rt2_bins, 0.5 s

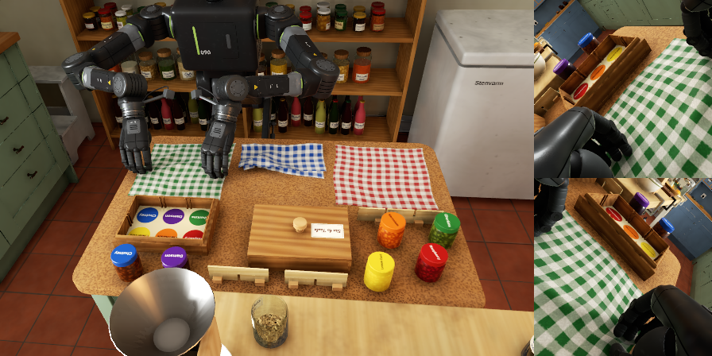R 621 -108 873, 4 1 -100, 97 24 4, 10, tips 16 38 120, 21 60 123, 4 65 124, -13 65 122, -28 67 109. L 627 88 875, 3 -1 -100, -96 29 -3, 28, tips 14 -23 124, 21 -65 125, 4 -67 125, -12 -66 122, -28 -67 110. Base. Camera 1470 338 1590, -75 -10 -66, -10 99 -3

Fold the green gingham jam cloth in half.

0 127 128 127 128 128 128 207 127 127 130 128 129 129 128 128 129 128 124 128 128 124 128 128 128 128 128 128 128 193 128 127 128 128 129 128 128 130 128 128 129 128 128 129 128 128 128 128
